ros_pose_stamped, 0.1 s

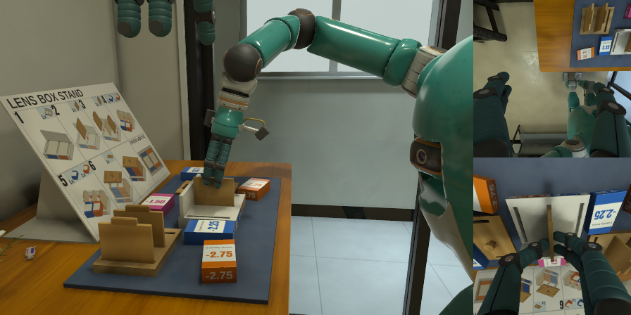R 536 -27 839, 24 7 -97, -8 100 5, 4, tips 0 -12 145, 12 9 147, -12 9 147. L 454 340 1102, 0 0 -100, 0 -100 0, 126, tips 0 75 145, 12 -74 147, -12 -74 147. Base. Camera 334 663 1070, 21 -94 -25, -98 -22 -1
right_pose: {position: {x: 0.5360, y: -0.0268, z: 0.8388}, orientation: {x: -0.038, y: 0.991, z: 0.031, w: 0.125}}
right_gripper: {position: 0.0037}
right_thumb: {thumb_x: 0.0000, thumb_y: -0.0120, thumb_z: 0.1453}
right_index: {index_x: 0.0115, index_y: 0.0089, index_z: 0.1467}
right_middle: {middle_x: -0.0115, middle_y: 0.0088, middle_z: 0.1468}
left_pose: {position: {x: 0.4538, y: 0.3399, z: 1.1016}, orientation: {x: 1.000, y: 0.001, z: 0.000, w: 0.000}}
left_gripper: {position: 0.1261}
left_thumb: {thumb_x: 0.0000, thumb_y: 0.0751, thumb_z: 0.1454}
left_index: {index_x: 0.0115, index_y: -0.0741, index_z: 0.1465}
left_middle: {middle_x: -0.0115, middle_y: -0.0741, middle_z: 0.1465}
base: {forward: 0.0000, left: 0.0000, turn_left: 0.000}

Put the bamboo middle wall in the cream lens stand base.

right_pose: {position: {x: 0.5360, y: -0.0268, z: 0.8498}, orientation: {x: -0.038, y: 0.991, z: 0.031, w: 0.125}}
right_gripper: {position: 0.0098}
right_thumb: {thumb_x: 0.0000, thumb_y: -0.0160, thumb_z: 0.1443}
right_index: {index_x: 0.0115, index_y: 0.0129, index_z: 0.1457}
right_middle: {middle_x: -0.0115, middle_y: 0.0128, middle_z: 0.1458}
base: {forward: -0.0003, left: 0.0001, turn_left: 0.000}
